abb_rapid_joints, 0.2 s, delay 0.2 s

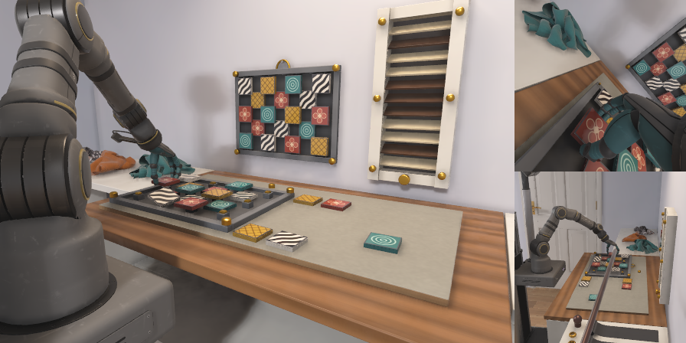R joints -51 32 -16 93 -31 29 63, 508 291 53, 1 0 -100, 100 1 1, 51, tips 12 7 105, 17 70 105, 3 71 105. Torso joints 477. Base. Camera -126 -440 270, 82 54 -21, 55 -84 -1
MoveAbsJ [-51.4,31.6,-15.7,93.4,-31.0,29.4,63.2], vmax, fine, tool0;
g_MoveTo 51.3;
Set_thumb [12.5,6.7,104.6];
Set_index [17.4,70.3,104.9];
Set_middle [3.2,70.9,105.3];
Set_torso [477.4];
Set_base [0.0,0.0,0.0];

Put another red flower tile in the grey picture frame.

MoveAbsJ [-51.9,32.7,-16.3,93.9,-31.6,28.0,64.4], vmax, fine, tool0;
g_MoveTo 36.8;
Set_thumb [12.5,21.7,103.6];
Set_index [17.1,60.7,104.3];
Set_middle [3.4,65.4,104.2];
Set_base [-0.1,-0.1,0.0];
